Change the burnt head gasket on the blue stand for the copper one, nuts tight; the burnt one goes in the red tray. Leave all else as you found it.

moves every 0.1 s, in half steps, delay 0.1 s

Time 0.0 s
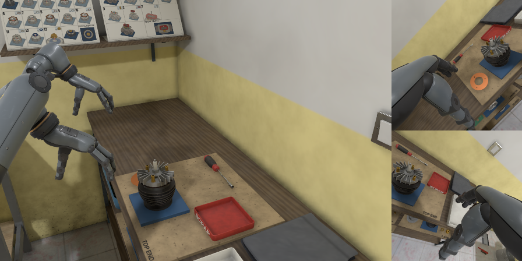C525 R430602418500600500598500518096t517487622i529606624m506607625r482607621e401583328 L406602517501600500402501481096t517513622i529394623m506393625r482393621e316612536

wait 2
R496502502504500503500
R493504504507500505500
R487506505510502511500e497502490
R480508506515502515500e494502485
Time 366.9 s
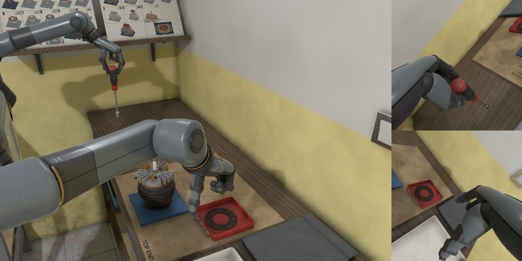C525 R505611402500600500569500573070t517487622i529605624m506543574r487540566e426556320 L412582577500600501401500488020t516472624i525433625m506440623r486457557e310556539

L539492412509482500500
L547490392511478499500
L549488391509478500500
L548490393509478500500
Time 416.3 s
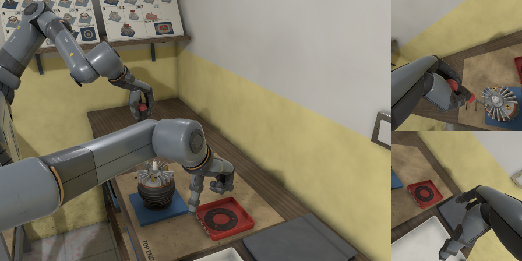C525 R505611403500600500569500573070t517487622i529605624m506543574r487540566e426556320 L454594488499600500433500426023t517472623i525432624m506432624r487460561e370528530

L498500501498612501500
L499502503497608499500e441538533
L499500503497600499500r500499499
L500500500497594499500
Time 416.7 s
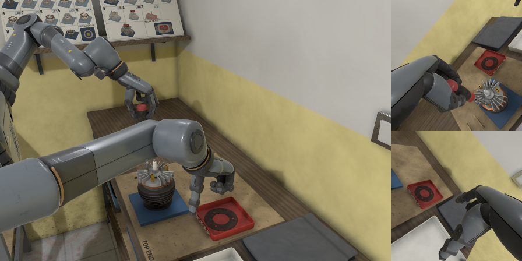C525 R505611402500600500569500573070t517487622i529605624m506543574r487540566e426556320 L454594488499600501400499499023t517472623i525432624m506432624r487460558e355538541

L502500499497592499500e509538518
L503500501500594500500r500499499e534560525
L501502502498598501500e555572523
L501502502498606501500
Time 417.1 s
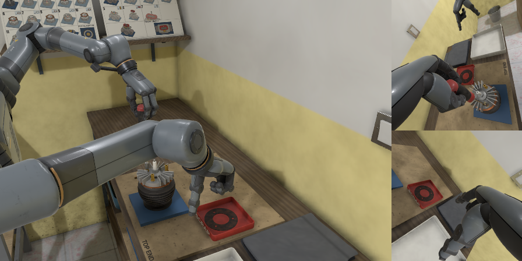C525 R505611402500600500569500573070t517487622i529605624m506543574r487540566e426556320 L454594488500600501422499563023t517472623i525432624m506432624r487459557e357546545

L500500500498612501500t501492498i500504499m500504499
L499500498498614501500t500499500i500501500m500501500
L501500497498598501500t500501500i500499500m500499500e587528472
L501500497499552503500t500501500i500498500m500498500
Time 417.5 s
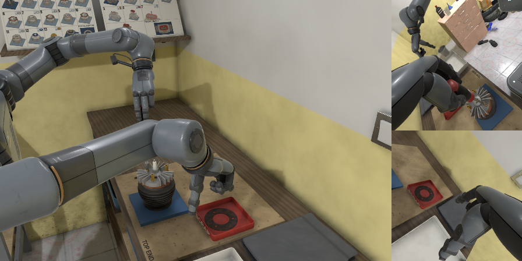C525 R505611403500600500569500573070t517487622i529605624m506543574r487540566e426556320 L454594488501600501492499600024t517473623i525432624m506432624r487458557e374557544

L497500499501498502500t500501500i500498500m500498500
L496500502502442499500t500502500i500497500m500497500
L496500505502404499500t500507500i500495500m500495500r500501503e420472524
L496498502500390500500r500501505
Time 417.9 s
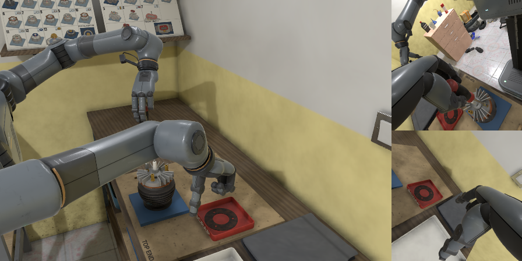C525 R505612402499600500569500573070t517487622i529605624m506543574r487540566e426556320 L454594488500600501495499600028t517475623i526430624m506430624r487458557e375558544

L497498499499390498500r500501505
L501500497499396498500r500501506e431456498
L501500497499402498500r500501505
L501498497499406498500
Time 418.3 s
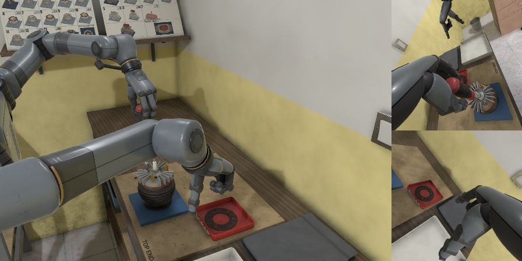C525 R505611403500600500569500573070t517487622i529605624m506543574r487540566e426556320 L453594488499600501425499566039t517481623i526425624m506425624r487460563e358549546

L500500500501406497500
L500500500502402499500
L502500499502394499500e545470478
L502500499502388499500
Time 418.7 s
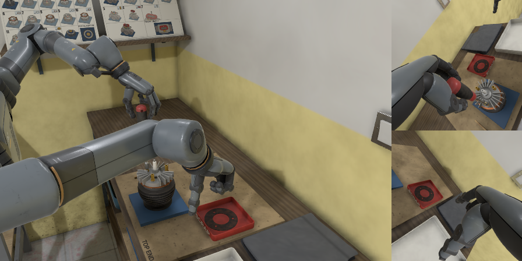C525 R505611403500600500569500573070t517487622i529605624m506543574r487540566e426556320 L453594488499600500400499501039t517481623i526425624m506425624r487460566e357545544

L501498497502386499500
L501498497502386499500r500500501e586456441
L500500500503388501500e584450428
L500500500503388501500t500495500i500504500m500505500e579456422
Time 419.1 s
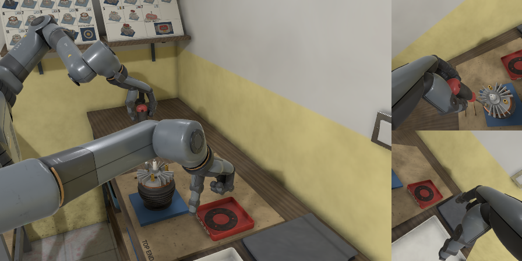C525 R505611402500600500569500573070t517487622i529605624m506543574r487540566e426556320 L454594488500600499433500426039t517481623i526425624m506425624r487460566e372537535

L499500498503388501500t500490500i499510500m500511500e563442401
L499498498503412501500t500497500i500500501m500501500r500500499e536438404
L499496498503458501500t500493499i500502500m500502499r500499498e511458440
L497498499501514502500t501489497i500505498m500502498r500500497
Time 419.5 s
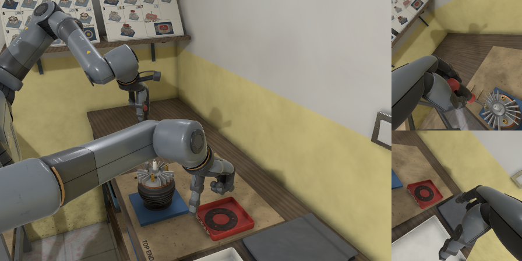C525 R505611402500600500569500573070t517487622i529605624m506543574r487540566e426556320 L454594488501600500503500400027t517475624i526430625m506432624r487460567e384525517

L497500504498568501500t501485496i499509498m500508498r500500497e458498536
L497500506498600501500t501489498i499507499m500506499r500500497e437518569
L496500505498612501500t501488497i499508499m500506499r500500497
L498500501498614501500r500500497
